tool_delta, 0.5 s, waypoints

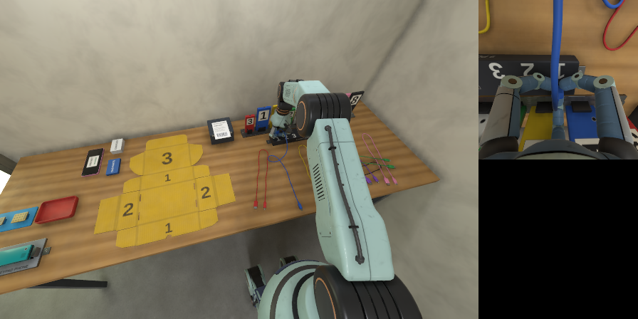R 193 695 646, -2 100 -4, -97 -1 26, 7, tips 0 -12 130, 10 5 130, -11 6 129. Base. Camera 1509, 0 81 58, 100 0 0

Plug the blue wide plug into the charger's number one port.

R497502502500500500493t500506497i490497495m511493492 B500500500
